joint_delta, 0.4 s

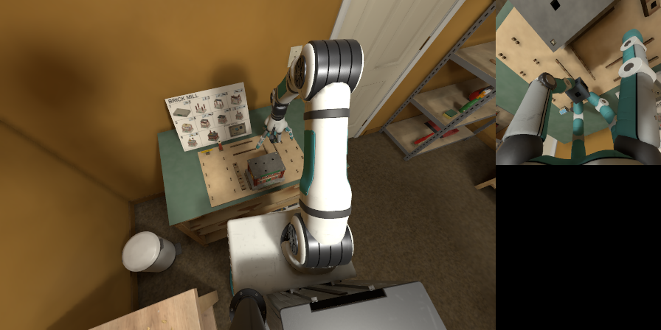R joints 5 40 102 0 38 -15, 599 -50 158, 1 0 -100, 99 17 1, 29, tips 0 -23 146, 96 -31 142, 13 18 146, -13 18 146, -89 -29 145. Torso joints 830. Base. Camera 10 176 920, 50 -8 -86, -16 -99 0

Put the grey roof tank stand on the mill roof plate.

R485377666501462514485t500511495i500500500m497492496r503491496l500500500 B500500500
